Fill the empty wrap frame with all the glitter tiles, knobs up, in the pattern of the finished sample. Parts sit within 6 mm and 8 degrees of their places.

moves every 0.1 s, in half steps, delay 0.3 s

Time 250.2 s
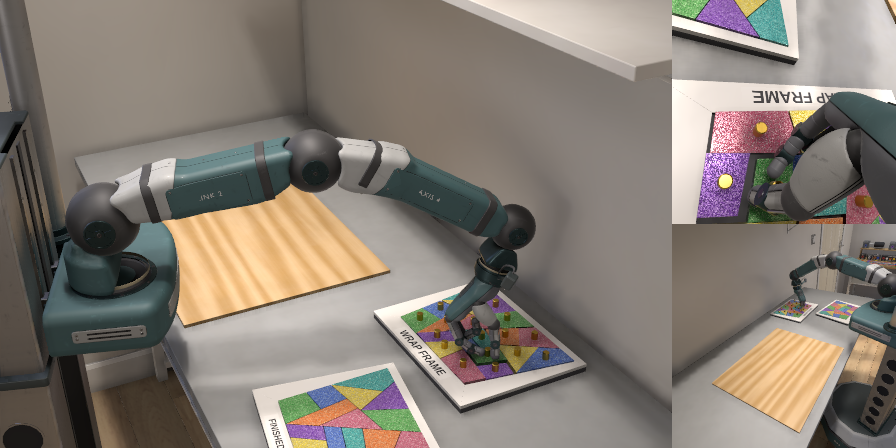C527 R554736585527593476409532525007t520519625i520542615m505540564e487642585

hold
R497500501500500500500t499498500i500500501
R495496502
R498470506497504501500i500501501
R505446510496508500500i500501501
R508444514495510502500
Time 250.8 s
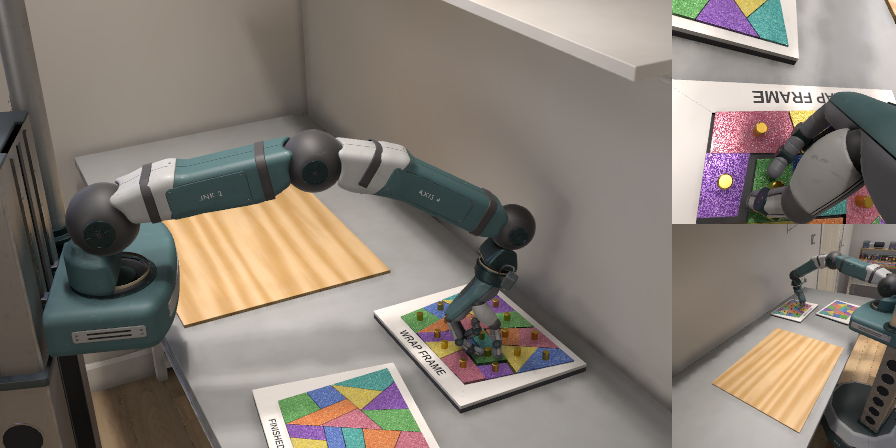C527 R554736585527593476409532525011t519515625i520542616m505540564e487642585

R506460513495510502500i500501501
R504480508
hold
hold
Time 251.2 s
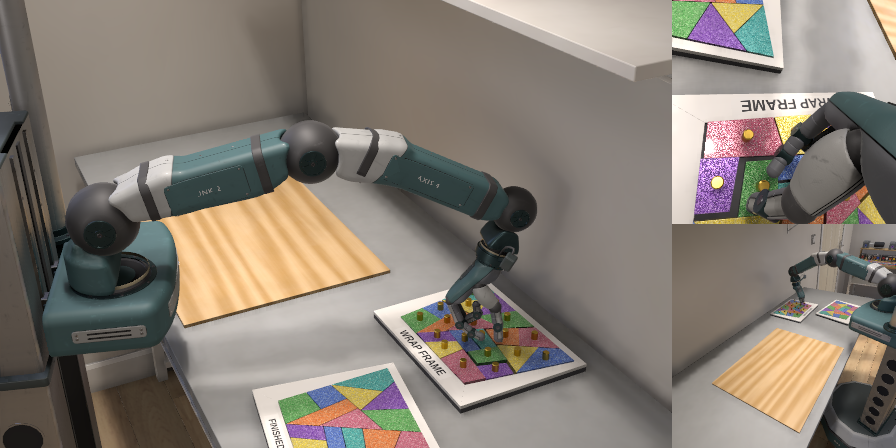C527 R554727587525593473410532529013t518514625i520543617m505540564e486639586

hold
R500492500
R499482502501500498500t500501500
R491480512502498484500
